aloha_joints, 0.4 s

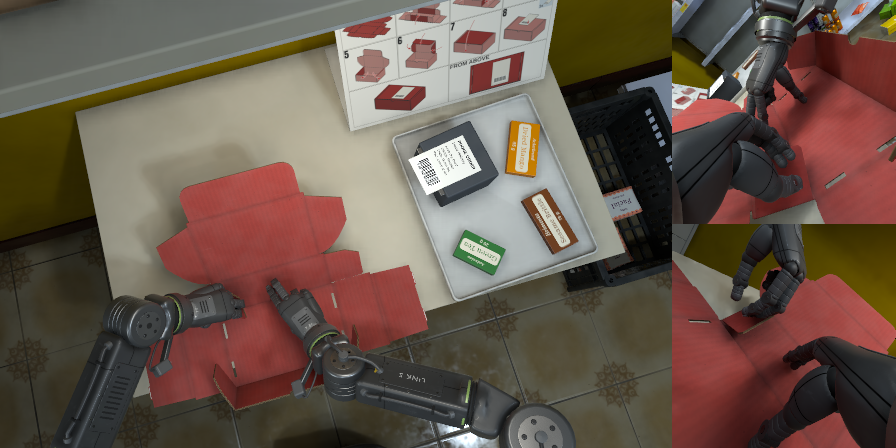R joints 77 32 -97 95 25 -42 69, 614 -27 27, 29 14 -95, 86 40 32, 81, tips 13 -9 103, 20 89 104, 5 90 105, -8 34 55, -18 33 50. L joints 81 23 -86 54 116 -66 -63, 623 86 57, 0 -1 -100, -9 100 0, 16, tips 13 -25 105, 20 -54 106, 6 -53 106, -8 -34 56, -18 -33 50. Torso joints 601. Base. Camera 538 -101 1052, 20 -4 -98, -21 -98 0
[1.422, 0.410, -1.504, 0.938, 2.029, -1.149, -1.096, 0.20, 0.013, -0.025, 0.105, 0.020, -0.054, 0.106, 0.006, -0.053, 0.106, -0.008, -0.034, 0.056, -0.018, -0.033, 0.050, 1.342, 0.552, -1.694, 1.650, 0.441, -0.725, 1.207, 1.00, 0.013, -0.009, 0.103, 0.020, 0.089, 0.104, 0.005, 0.090, 0.105, -0.008, 0.034, 0.055, -0.018, 0.033, 0.050, 0.601, 0.000, 0.000, 0.000]

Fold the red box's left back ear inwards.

[1.416, 0.349, -1.499, 0.849, 2.026, -1.157, -1.125, 0.20, 0.013, -0.024, 0.104, 0.019, -0.054, 0.106, 0.005, -0.054, 0.106, -0.009, -0.033, 0.056, -0.018, -0.032, 0.049, 1.312, 0.555, -1.686, 1.646, 0.385, -0.716, 1.234, 1.00, 0.016, -0.015, 0.102, 0.020, 0.089, 0.105, 0.006, 0.090, 0.105, -0.008, 0.034, 0.056, -0.017, 0.033, 0.049, 0.601, 0.000, 0.000, 0.000]
